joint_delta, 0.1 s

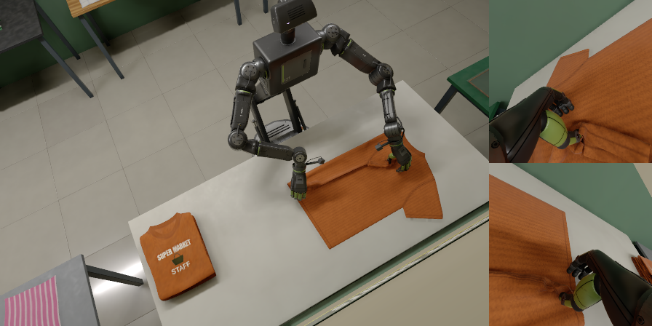R joints 63 40 -84 94 -149 78 -89, 550 -225 29, 0 -1 -100, 87 -49 0, 40, tips 15 19 125, 21 74 125, 4 75 125, -13 75 122, -27 77 109. L joints 62 32 -71 63 41 -54 50, 659 250 29, 0 -1 -100, -98 -18 0, 41, tips 15 -19 124, 21 -74 125, 4 -75 125, -12 -75 122, -28 -76 109. Torso joints 443. Base. Camera 992 -582 1479, -45 11 -89, 45 89 -12

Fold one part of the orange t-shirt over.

R506492502474507487486501t500500500i500501500m500500500r500500500l500500500 L508478503457508512479499t500500500i500499500m500500500r500501500l500500500 B500500500
